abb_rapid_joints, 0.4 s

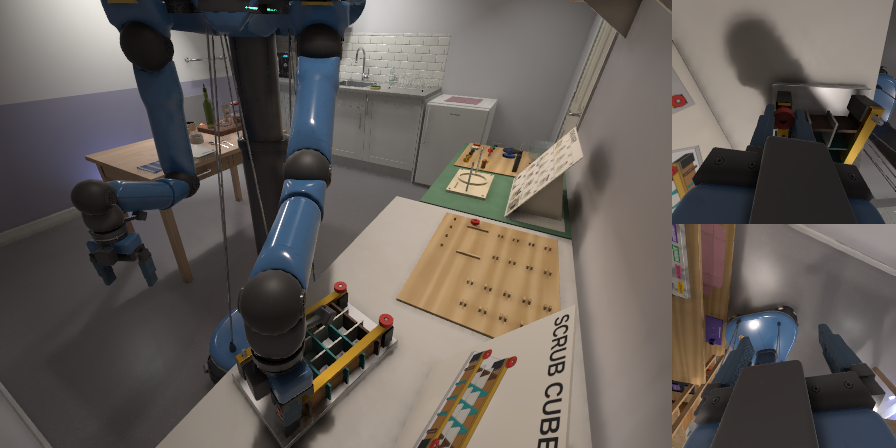R joints 4 -4 119 0 -115 -4, 396 -238 880, 0 0 -100, 0 -100 0, 94. L joints -2 50 42 0 -91 -51, 699 195 905, 0 0 -100, -80 -60 0, 28. Torso joints 701. Base. Camera 959 274 1400, -85 -1 -53, -2 100 1
T_ROB_R: MoveAbsJ [3.9,-3.8,119.2,0.0,-115.2,-3.9], vmax, fine, tool0;
T_ROB_R: g_MoveTo 94.0;
T_ROB_L: MoveAbsJ [-1.7,49.5,41.9,0.3,-91.3,-51.2], vmax, fine, tool0;
T_ROB_L: g_MoveTo 28.1;
Set_torso [701.2];
Set_base [0.0,0.0,0.0];

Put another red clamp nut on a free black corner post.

T_ROB_R: MoveAbsJ [3.8,-3.8,119.3,-0.1,-115.2,-3.9], vmax, fine, tool0;
T_ROB_L: MoveAbsJ [-1.6,49.5,41.7,0.3,-91.3,-99.2], vmax, fine, tool0;
T_ROB_L: g_MoveTo 0.4;
Set_base [0.1,0.1,0.0];
